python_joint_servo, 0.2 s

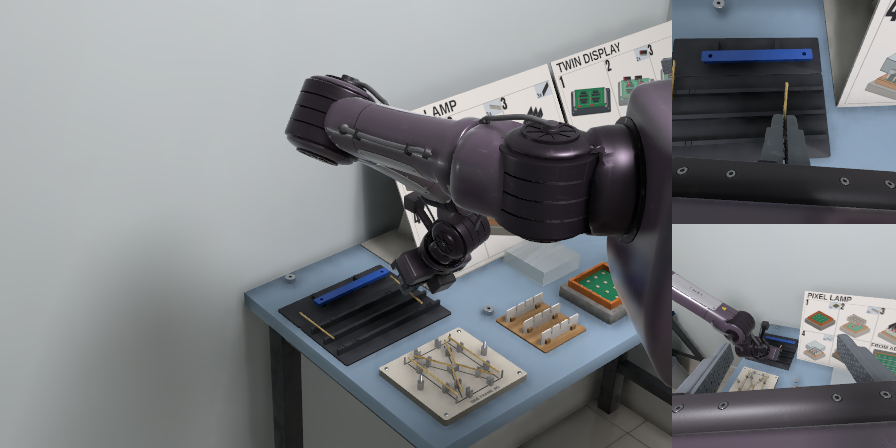R joints 51 54 -28 140 -58 -11 -78, 429 -11 463, 49 79 -37, 85 -53 -2, 110. L joints 85 46 -124 98 -43 -43 -16, 545 298 62, 52 28 -81, 48 -88 0, 2. Torso joints 811. Base. Camera -803 468 991, 86 -3 -51, -4 -100 0
right.servo_j([0.897, 0.943, -0.494, 2.448, -1.015, -0.183, -1.361])
right.gripper.move(0.110)
left.servo_j([1.491, 0.811, -2.169, 1.702, -0.753, -0.748, -0.283])
left.gripper.move(0.002)
torso.move(0.811)
base.move(0.000, 0.000, 0.000)

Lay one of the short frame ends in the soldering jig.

right.servo_j([0.895, 0.943, -0.495, 2.449, -1.014, -0.186, -1.363])
left.servo_j([1.470, 1.007, -2.201, 1.891, -0.462, -0.773, -0.754])
left.gripper.move(0.000)
